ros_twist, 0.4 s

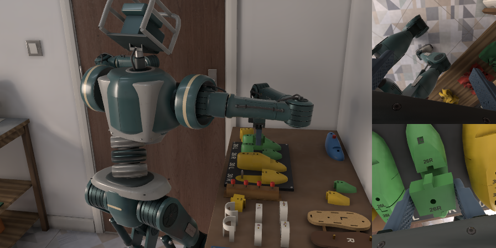R 384 -308 93, 0 1 -100, -95 -31 0, 54. L 250 120 202, 0 -1 -100, 70 -71 1, 110. Base. Camera -965 -794 716, 79 49 -36, 51 -86 -4

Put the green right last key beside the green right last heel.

right_twist: {linear: {x: -0.002, y: -0.001, z: -0.032}, angular: {x: -0.02, y: -0.01, z: 0.00}}
right_gripper: {position: 0.041}
left_twist: {linear: {x: 0.000, y: 0.000, z: 0.000}, angular: {x: 0.00, y: 0.00, z: 0.00}}
left_gripper: {position: 0.110}
cmd_vel: {linear: {x: 0.000, y: 0.000}, angular: {z: 0.000}}
